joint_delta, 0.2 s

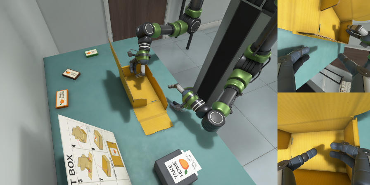R joints -10 -5 110 44 -73 92, 522 -62 67, 45 12 -89, 0 -99 -14, 29, tips 0 -24 130, 12 24 131, -12 21 132. L joints 26 -10 95 93 -108 80, 399 137 59, 19 -80 -57, 2 -58 81, 75, tips 0 46 146, 12 -45 147, -12 -46 147. Torso joints 614. Base. Camera 771 521 714, -27 -56 -78, -91 41 2

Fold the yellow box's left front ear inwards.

R502513428539544443501t500500500i500500499m500502499 L504503494505494490501t500499500i500500500m500499500 B500500500
